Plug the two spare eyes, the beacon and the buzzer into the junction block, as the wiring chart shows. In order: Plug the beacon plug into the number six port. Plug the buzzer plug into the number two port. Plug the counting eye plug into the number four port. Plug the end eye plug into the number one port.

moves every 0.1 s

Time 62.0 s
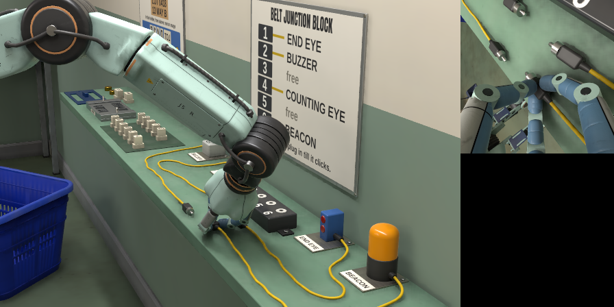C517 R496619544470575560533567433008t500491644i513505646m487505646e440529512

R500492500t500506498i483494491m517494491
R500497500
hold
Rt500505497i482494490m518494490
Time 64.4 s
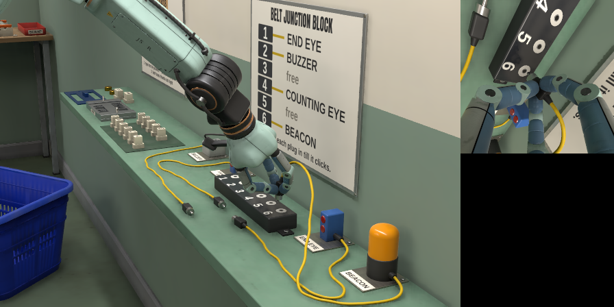C517 R524604549545583534575444537006t500493644i512505646m488505646e425503523

R507500502494492491500
R504500501497496495500
Rt500508496m532491478
Ri469491478
hold
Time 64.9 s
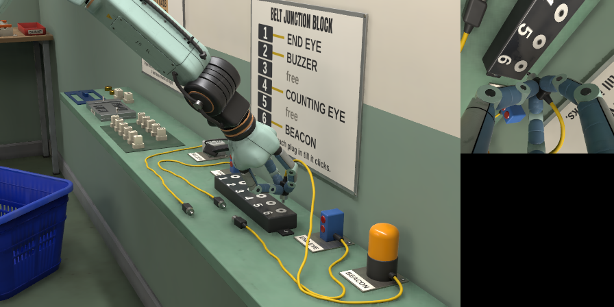C517 R526604549549581533567441545006t500493644i512505646m488505646e425503524

R499500500500500499500t500507496m532491477
R497503500501500497500
R495506498502500495500
R496508497501500496500
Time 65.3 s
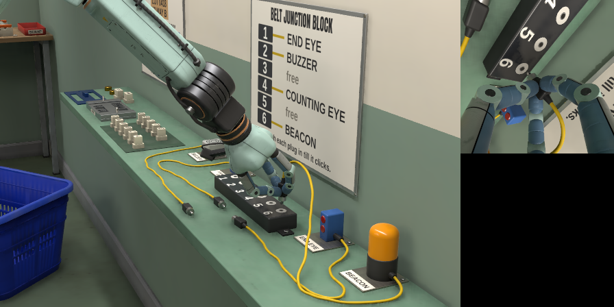C517 R525605549553578534564437544006t500493644i512505646m488505646e425502524

R498508498i468491478
R500508500t500506497i468491477
R500507500
R500505500m533492477
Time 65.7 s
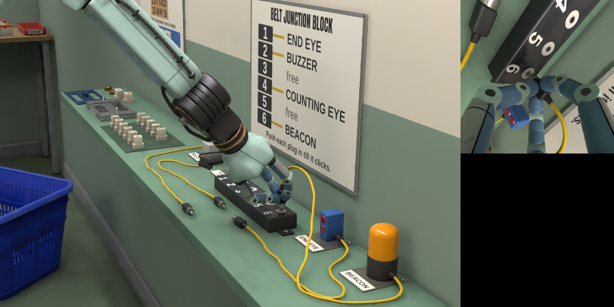C517 R525608549554577534563436544006t500493644i512505646m488505646e426503524

Rt500505497
hold
Rt500505498m533491476
R500503500t500504498
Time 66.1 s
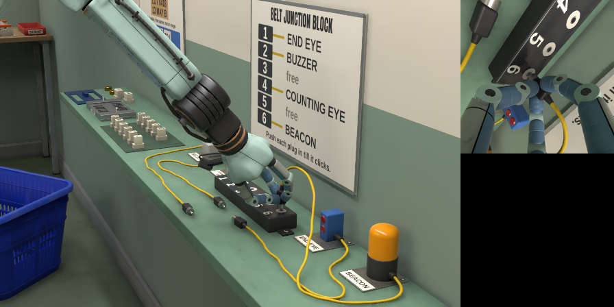C517 R525608548554577534563436544006t500493644i512506646m488506646e426504524

R500506500
R500510501t500504498
R500512501i467491477
R500513501t500503499m533491476
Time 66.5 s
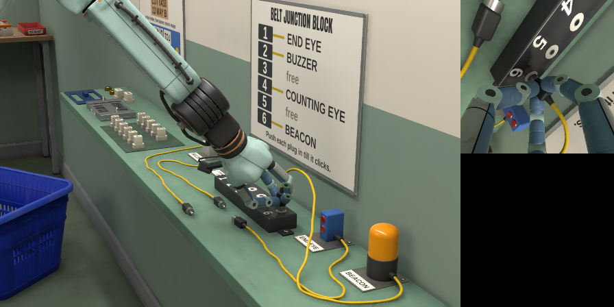C517 R525610548554577534563436544006t500494643i512507646m488506646e427504524

Rt500502499i467490476
R500507501t500513491i473485481m527485481
R501502501
R501497501
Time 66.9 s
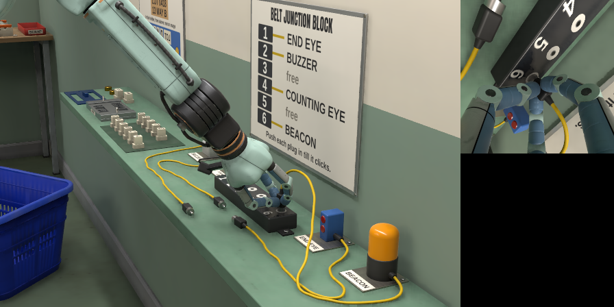C517 R525610548554577534563436544006t500495643i512505646m487505646e427505524

R500497501m528486480
R500498500i473487481
Rm528488480
hold
Rt500510494i478491487m522491487
Rt500504498i492497496m508497496
Rt500499500i501500500m499500500
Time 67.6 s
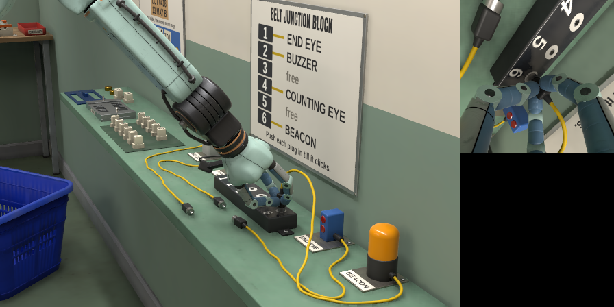C517 R525610549554577534563436544007t500493643i513505646m487505646e426504524

Rt500497500i503501500m498501500
Rt500495500i504502500m496502500
Rt500489502i506505500m494506500
Rt500489503i504505500m496506500
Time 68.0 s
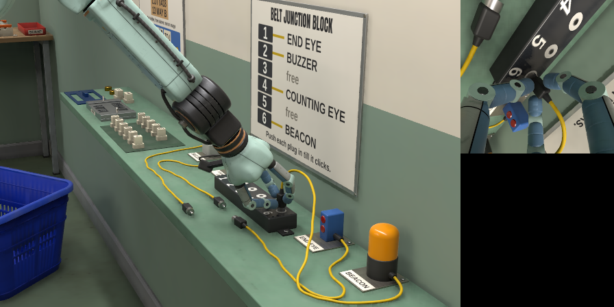C517 R525610548554577534563436544021t500485645i518508646m482508647e426504524

Rt500492502i502504500m498504500
Rt500496501
hold
R499500500
R496497498
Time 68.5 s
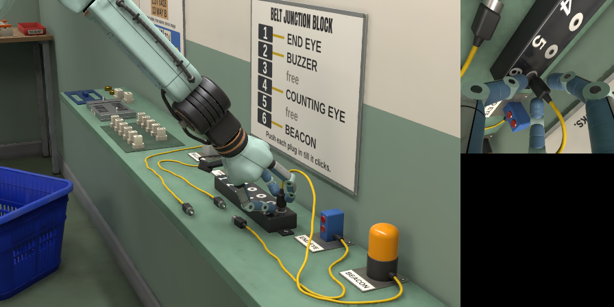C517 R525610548554577534563436544027t500479646i519511646m481511647e426504524

R493494496
R487491495498498500500t500499500
R481490496496495501500
R478491502492490503500
